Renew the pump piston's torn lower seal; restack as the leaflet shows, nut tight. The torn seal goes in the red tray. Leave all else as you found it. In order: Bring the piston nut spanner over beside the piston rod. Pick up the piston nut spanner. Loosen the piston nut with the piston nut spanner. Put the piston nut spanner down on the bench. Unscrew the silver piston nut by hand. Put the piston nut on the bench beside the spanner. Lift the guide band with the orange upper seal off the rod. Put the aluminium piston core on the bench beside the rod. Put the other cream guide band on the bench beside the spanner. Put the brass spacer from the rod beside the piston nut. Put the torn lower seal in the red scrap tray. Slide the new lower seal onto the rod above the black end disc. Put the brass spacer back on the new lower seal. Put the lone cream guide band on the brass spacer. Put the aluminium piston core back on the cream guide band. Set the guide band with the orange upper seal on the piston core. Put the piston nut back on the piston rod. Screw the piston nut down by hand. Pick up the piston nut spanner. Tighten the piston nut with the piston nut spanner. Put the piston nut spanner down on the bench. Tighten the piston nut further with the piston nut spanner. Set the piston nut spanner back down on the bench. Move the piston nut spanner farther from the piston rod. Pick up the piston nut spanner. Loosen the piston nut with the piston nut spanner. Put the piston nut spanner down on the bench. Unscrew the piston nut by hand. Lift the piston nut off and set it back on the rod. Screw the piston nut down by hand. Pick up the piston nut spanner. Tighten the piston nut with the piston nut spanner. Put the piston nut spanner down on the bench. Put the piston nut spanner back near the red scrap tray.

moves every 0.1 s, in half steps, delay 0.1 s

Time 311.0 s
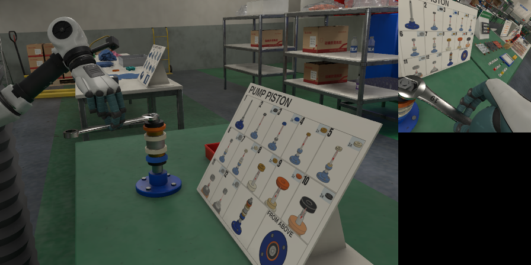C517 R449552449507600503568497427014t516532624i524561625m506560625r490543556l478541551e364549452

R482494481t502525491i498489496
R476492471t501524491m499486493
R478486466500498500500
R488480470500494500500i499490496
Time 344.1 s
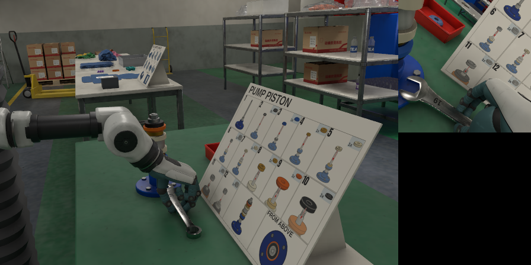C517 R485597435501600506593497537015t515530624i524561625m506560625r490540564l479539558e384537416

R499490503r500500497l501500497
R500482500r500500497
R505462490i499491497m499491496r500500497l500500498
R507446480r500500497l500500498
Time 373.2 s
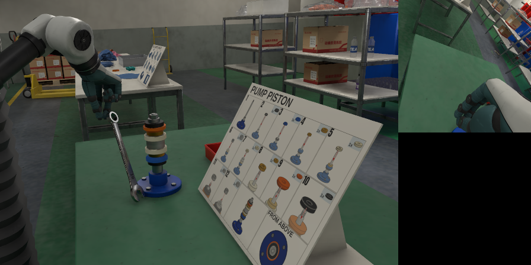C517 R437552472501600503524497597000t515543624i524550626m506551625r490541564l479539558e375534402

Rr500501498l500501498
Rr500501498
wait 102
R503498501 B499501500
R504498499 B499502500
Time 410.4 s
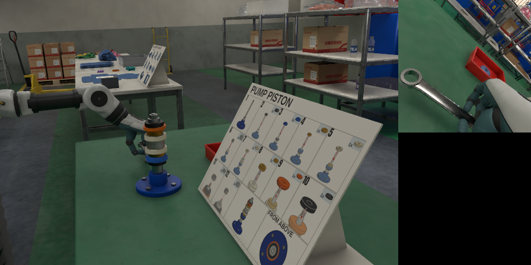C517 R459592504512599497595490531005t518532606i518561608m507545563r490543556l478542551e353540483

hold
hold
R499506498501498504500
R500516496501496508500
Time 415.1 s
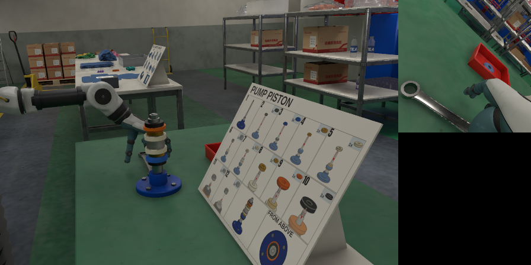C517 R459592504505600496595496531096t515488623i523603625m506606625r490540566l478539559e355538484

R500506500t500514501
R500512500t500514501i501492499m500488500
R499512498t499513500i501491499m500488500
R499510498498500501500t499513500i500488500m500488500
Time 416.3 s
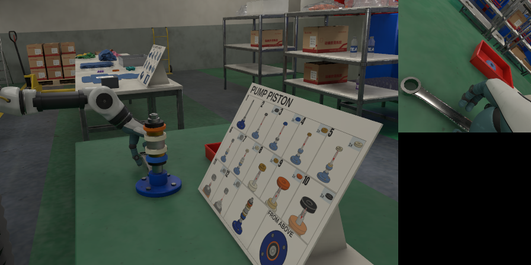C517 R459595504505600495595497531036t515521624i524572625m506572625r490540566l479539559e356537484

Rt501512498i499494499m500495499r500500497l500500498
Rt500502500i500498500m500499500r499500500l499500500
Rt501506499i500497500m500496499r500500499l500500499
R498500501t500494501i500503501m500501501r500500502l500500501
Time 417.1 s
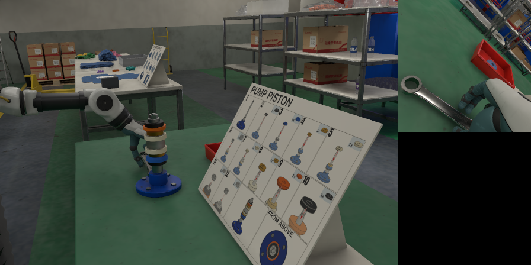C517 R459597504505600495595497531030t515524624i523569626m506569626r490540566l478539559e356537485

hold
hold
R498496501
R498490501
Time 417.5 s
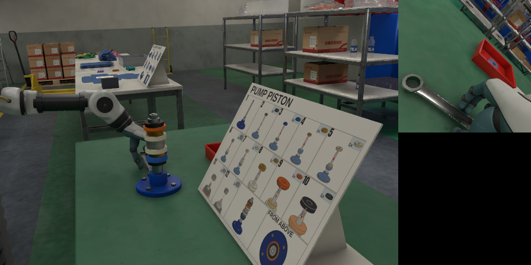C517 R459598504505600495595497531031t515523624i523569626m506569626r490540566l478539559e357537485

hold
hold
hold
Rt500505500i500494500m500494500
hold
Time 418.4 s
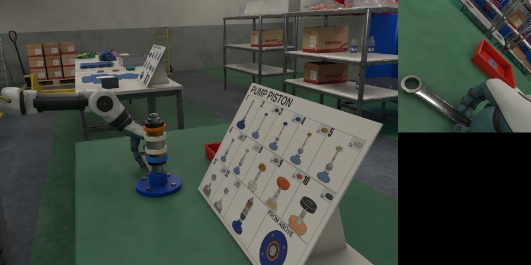C517 R459597504505600495595497531018t515529624i524562626m506562626r490540566l478539559e356537485

Rt500507498i500498499m500498498r500500499
Rt501515496i499495498m500495497r500500497l501500497
Rt502520494i499493497m499492496
R498490501i499492497r500500497
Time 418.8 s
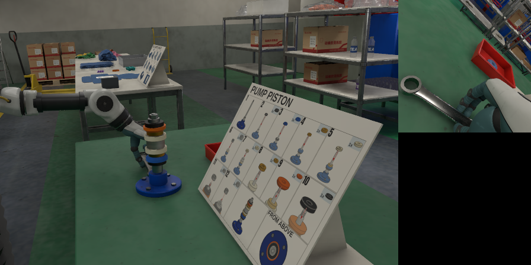C517 R459597504505600495595497531015t515530624i524561626m507561625r490540564l479539558e356537485

R498482501i499490497m499490497r500500497l501500498
R498474501r500500497l501501498
R496474501t501518494r500500497l500500498
R496478501i498491497m500491496r500500497l500500498
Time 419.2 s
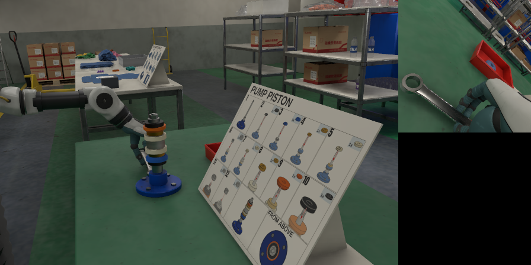C517 R459594504505600495595497531015t515531624i524560625m506560626r490540560l479540555e356538484

hold
Rr500501498l500501498
hold
hold
R498490505t502523491i498488495m499488494r500501499l500501499
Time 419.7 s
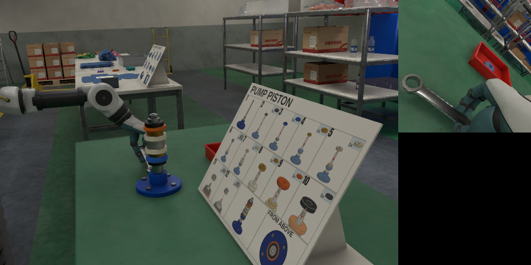C517 R459593504505600495595497531015t515531624i524560625m507560626r490541558l479541552e356538484

R495482510t502525491
R493472520r499501499l500501499
R489468526r499501499
R491470525
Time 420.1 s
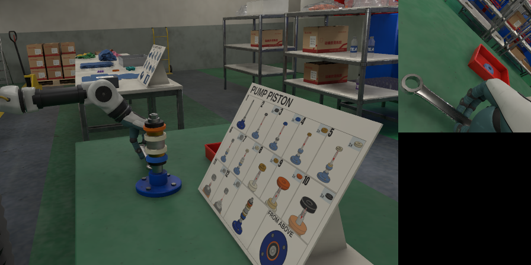C517 R458590506505600495595497531014t515531624i524560625m506560625r490542557l478542551e355538485

R492476518
hold
hold
hold
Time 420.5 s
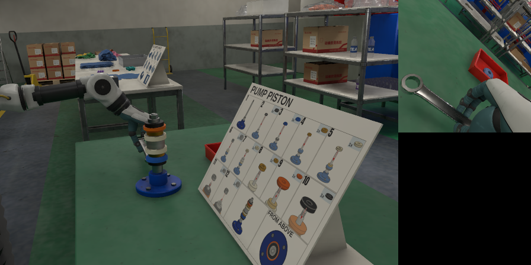C517 R457587509505600495595497531014t515531624i524560625m506560625r490542556l478542551e354538487

R497486499
R495472498
R491452495500498500500
R489436494
R488422492499498498500
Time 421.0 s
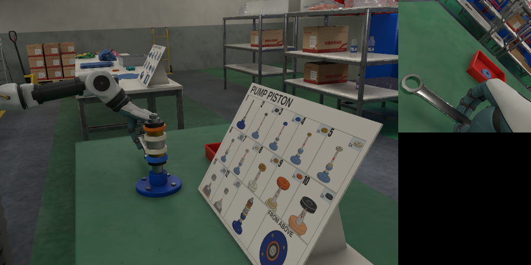C517 R457583509505600495595497531014t515531624i524560625m506560625r490542556l478542551e354539486

R486416491499498498500
R485414489
R485414489500498500500
R489418487500498500500
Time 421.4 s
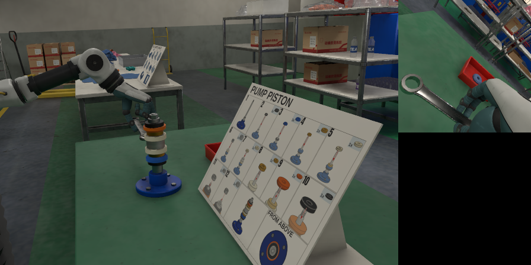C517 R454566506506600495595496532014t515531624i524560625m506560625r490542556l478542551e354539483

R495420483
R506436476500498500500
R512452472
R513474473
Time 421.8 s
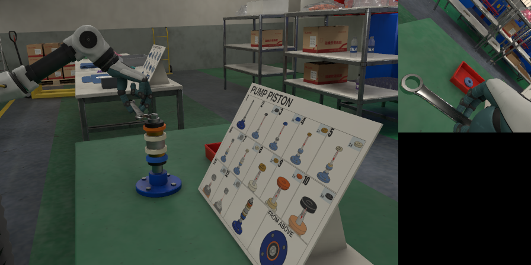C517 R454554503506600495594496533014t515531624i524560625m506560625r490542556l478542551e357537481

R510488481
R505496490
hold
hold
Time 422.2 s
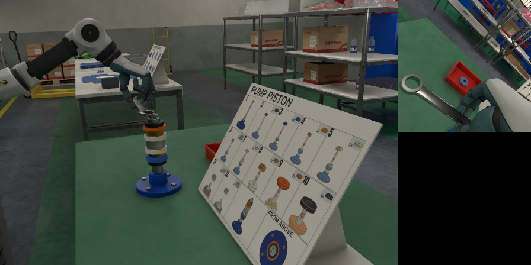C517 R457551499506600495594496534014t515531624i524560625m506560625r490542556l478542551e360535477

hold
R497494499
R500494496
R503494492
R505496490499498498500t503526490r500501499
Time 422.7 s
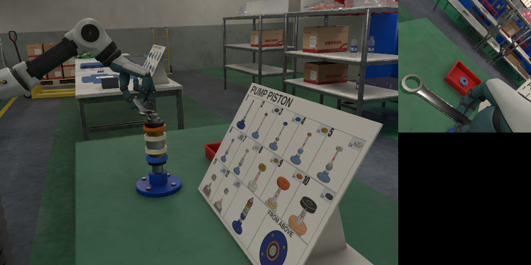C517 R457551498506600495594496534014t515531624i524560625m506560625r490542556l478542551e360535476

R506496487
R508496486
R506494489
R505494491
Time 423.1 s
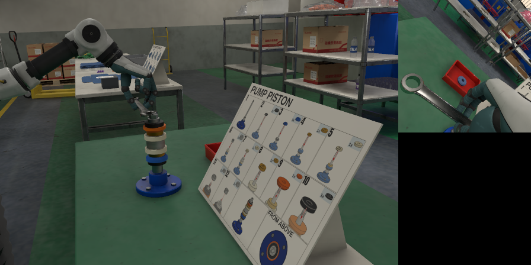C517 R458551496506600495594496535014t515531624i524560625m506560625r490543556l478542551e361535474

hold
hold
hold
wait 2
R499496496501500502500t504529488i497486495m499486493
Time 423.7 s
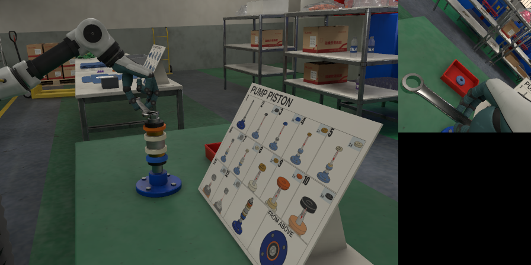C517 R459551495507600495594495535014t515531624i524560625m506560625r490543556l478542551e362534473

R503496492t504530488
R506494487503500503500t504530487m499485492
R505494485505498502500
R499494486504492500500
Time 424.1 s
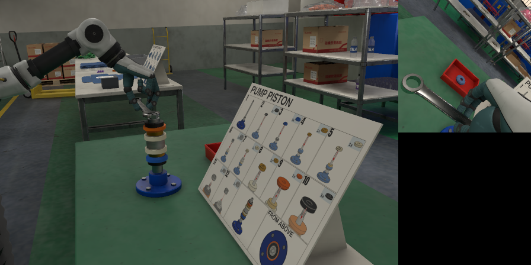C517 R460552493505600496594496535014t515531624i522560625m506560625r490543556l478542551e363533472

R492496490503486497500
R487496494500486496500
R488496496500490496500t503529488i499484494
R490496497
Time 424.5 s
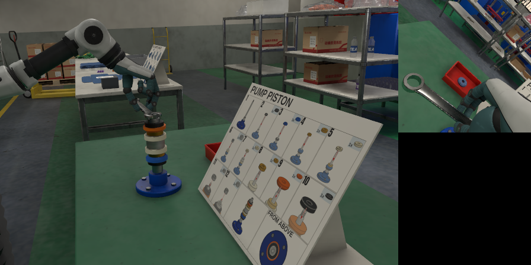C517 R460551491506600499591495542014t516532624i522561626m506561625r490543556l478542551e362533467

R493496498500498500500
hold
hold
R494496500
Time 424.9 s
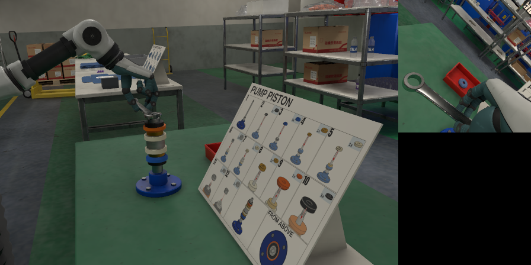C517 R460551491507600499590494544014t516532624i524561626m506561625r490543556l478542551e362533465

R496496501500502500500
R499496503498506501500t501528488i496483493
R506496504499512503500
R514494508498520505500
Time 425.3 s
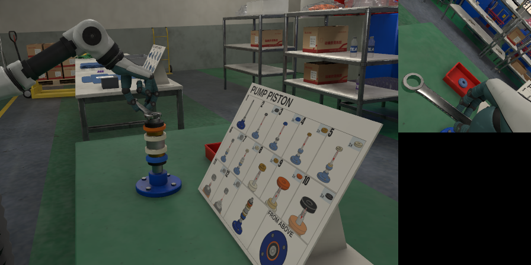C517 R460552491507600499590494542014t516532624i524561626m506561625r490543556l478542551e362533466

R518494508496524506500
R518494508496524506500
R516494507498520505500t503529488i499485495
R514494503500516504500
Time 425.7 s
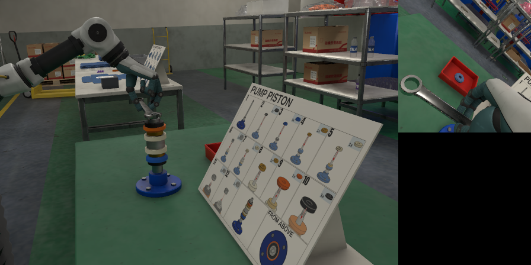C517 R462552492502600497596499529014t515530624i522559625m506559625r490543556l478542551e365531473

R511494502499510503500i499489496m500487494
hold
Rt504533487m500489495
Ri498491496m499490495
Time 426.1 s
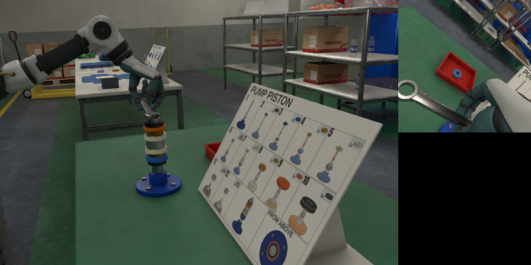C517 R463552493499600496598502522014t514528624i523556624m507558624r490543556l478542551e367530476

hold
hold
R510494505500506500500t505534487
R515494505500510500500
R515492505500510500500
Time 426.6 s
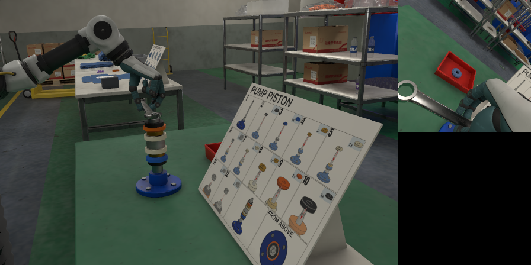C517 R464552493498600496598503520014t514527625i523556624m506557624r490543556l478542551e367529477

Ri499493497
Rt506535486i499494498m499491496
hold
hold
R508492503500496496500
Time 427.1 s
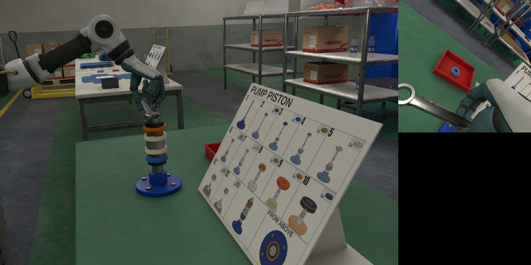C517 R464552493497600496599504517014t513526625i523555624m506557624r490543556l478542551e368529478

R505492502502492493500
R498494501501484491500t507536486
R493494498503482490500
R491494499503482490500
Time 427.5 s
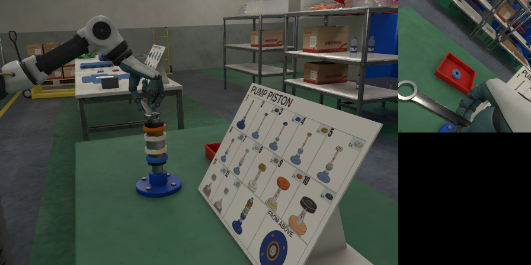C517 R463552493500600496597501523014t515528625i523556625m506558625r490543556l478542551e367530476

R491494499502486493500t505535485i498490496m500489494
hold
hold
Rt503532486i498487494
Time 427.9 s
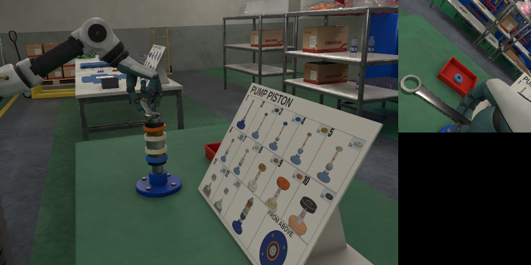C517 R462551492504600497595497531014t516530624i523559625m507559625r490543556l478542551e364532472

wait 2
R494494500502494499500
R489494498502488499500
R483496494504482499500
R479496491504478499500
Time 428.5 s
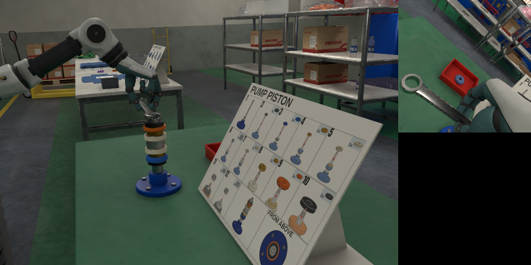C517 R461551492505600499593496537014t516531624i523560625m508560625r490543556l478542551e363532469

R479496491504480499500
R484496493503484497500t503530488i497485495m498485493
R488496496
R491496499500496500500t502528488i498482494m498484492
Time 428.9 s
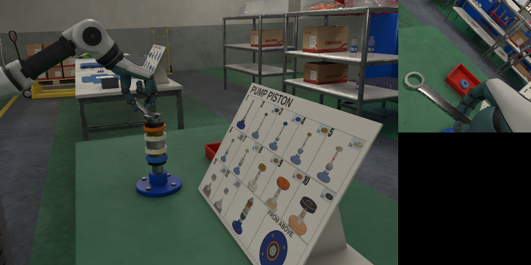C517 R459551491507600501588493546014t517533624i523562626m507562626r490543556l478542551e362533463

hold
hold
hold
R490496497498494501500
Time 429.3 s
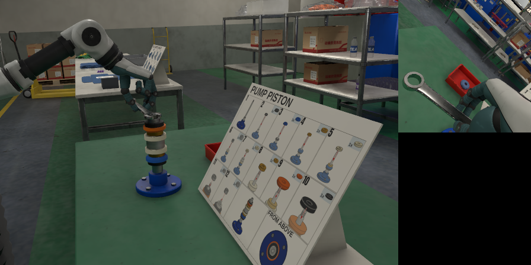C517 R459551490506600501588494547014t517533624i525562626m507562626r490543556l478542551e362533462

R484496493498486501500
R478496487499476503500
R474496484499468503500
R474496484499470503500
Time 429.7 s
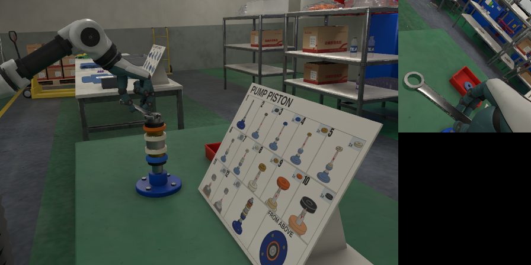C517 R457551489506600501583494556014t517533624i525562626m507562626r490543556l478542551e361532459

R480496486500478500500t501527488i496482493
R486496492500488500500
hold
hold
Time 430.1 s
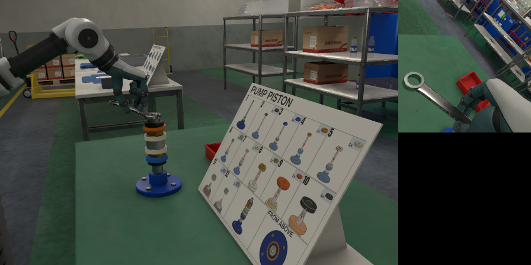C517 R454551487506600502574494567014t517533624i524562626m507562626r490543556l478542551e361530452

hold
R491496493498490501500
R483496485498478501500
R477496475498464501500
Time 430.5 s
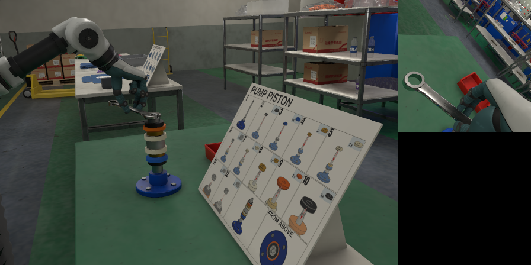C517 R453551487505600502572495570014t517533624i524562626m507561626r490543556l478542551e361530452

R472496468501458502500
R477496468501460502500t500527488
R481496473500468500500
R490496485498482501500
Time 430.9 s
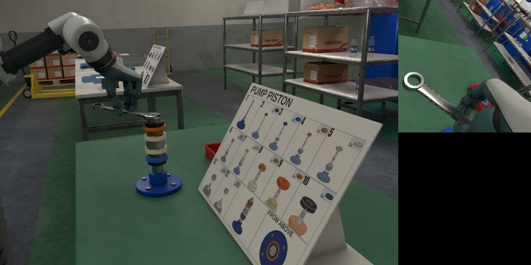C517 R449551482504600504552495585014t517533624i524562626m507561626r490543556l478542551e361525443

R494496491498492501500
hold
hold
R499496503498508501500
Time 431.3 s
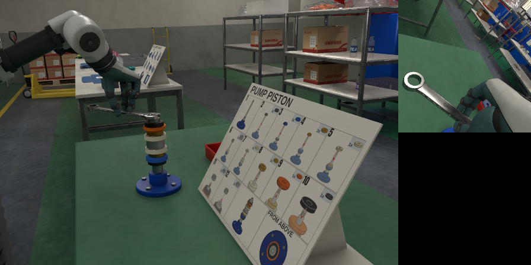C517 R449551481504600504547495588014t517533624i524562626m507561626r490543556l478542551e362524441

R504496509496514501500
R509496518496526501500
R514494525496532501500
R513494523496530501500
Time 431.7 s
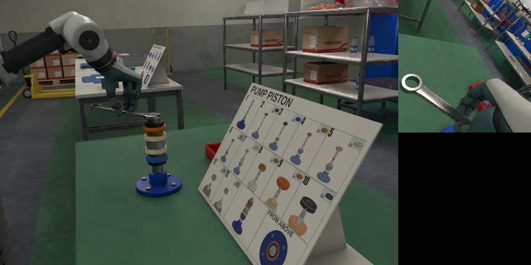C517 R450551482503600502557497582014t516532624i523560625m507561625r490543556l478542551e362525444

R511496517498522501500t501530488i498486495
R509496512
hold
hold
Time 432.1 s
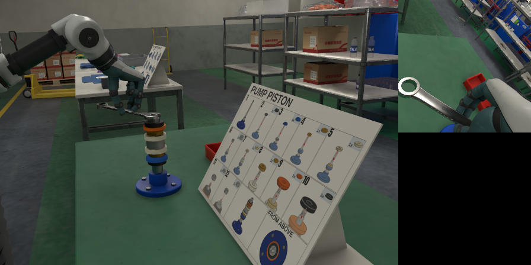C517 R451551485502600500567498574014t515529624i524558625m507559625r490543556l478542551e362528449

Ri498489495m499488494
hold
R505494507499504498500
R508494510499512498500t503532487
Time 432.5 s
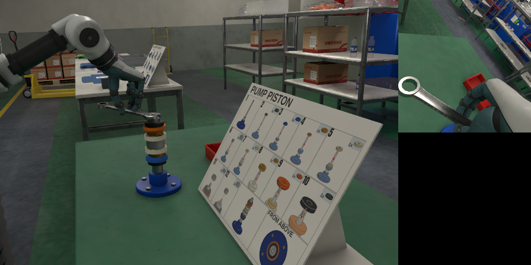C517 R452551485502600500567498574014t515529624i524558625m507559625r490543556l478542551e362528450

R515496516499522498500
R524496523500532500500
R527496524500536500500
R523494521501530497500
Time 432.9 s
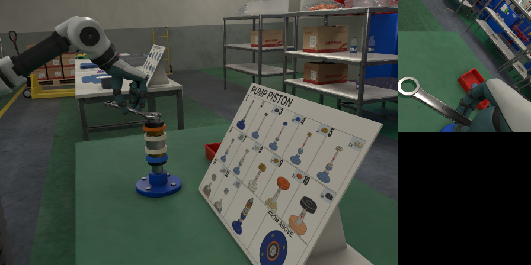C517 R454551487502600500578499563014t515529624i524558624m508559625r490543556l478542551e362530455

R516494513501520497500
hold
hold
hold
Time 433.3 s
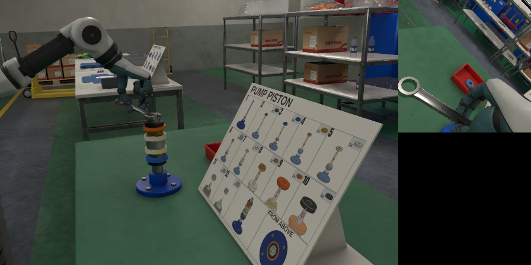C517 R456551489502600500585498553014t515529624i524558624m508559625r490543556l478542551e363531461

R510496509499510498500
R520496512499522498500
R526494516500530500500
R525494514500530500500
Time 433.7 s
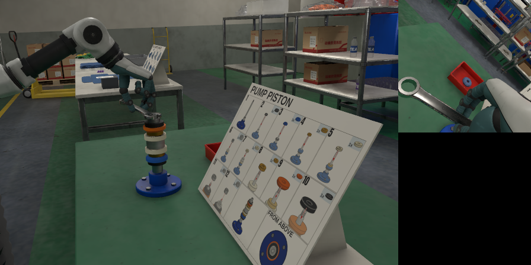C517 R458552490502600499589498545014t515529624i524558624m508559625r490543556l478542551e363532464

R519494510499520498500
hold
R503494503499502498500
hold
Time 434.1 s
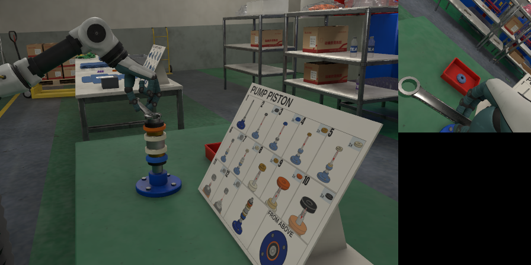C517 R461551492502600499594498534014t515529624i524558624m508559625r490543556l478542551e364532470

hold
R498494501501494497500t504532486i498489496
R492494497500486496500
R479494491502472495500
R467496483503458497500
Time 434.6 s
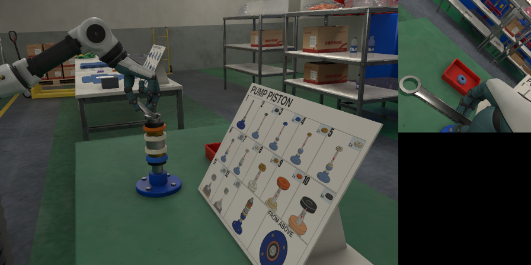C517 R460551491504600499592497539014t516531624i524559625m508560625r490543556l478542551e363532466

R457496474501446497500t503530487i497486495m498486493
R457496467500442500500
R458496463500438500500
R462494459501438502500t501528488i497483493
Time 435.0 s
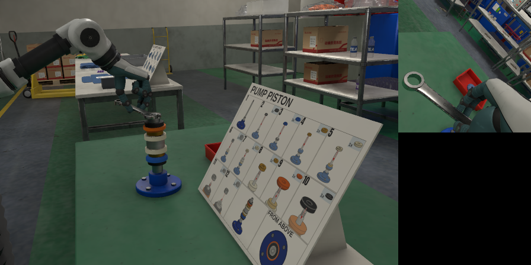C517 R455551488505600501576495565014t517532623i524562626m507561625r490543556l478542551e361531454

R465496456500438500500
R470496451498438501500
R476496449498440501500
R482494449499438503500
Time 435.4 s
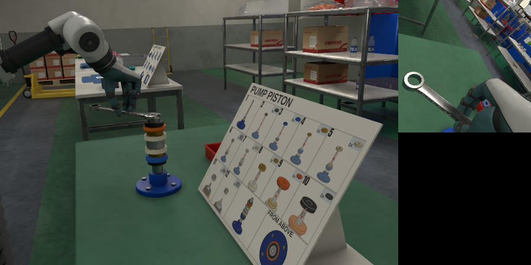C517 R448552480504600503545495589014t517532623i523561625m507561625r490543556l478542551e362523441

R488496447501440502500
R492496447500440500500
R496494457500452500500
R498494468500464500500
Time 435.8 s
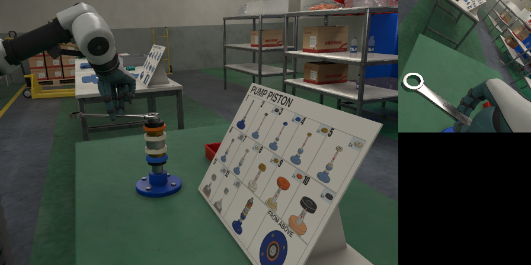C517 R446552470502600505507495600014t517532623i523561625m507561625r490543556l478542551e368516440

R500494483500480500500t501528488i498484494m498484492
hold
hold
hold
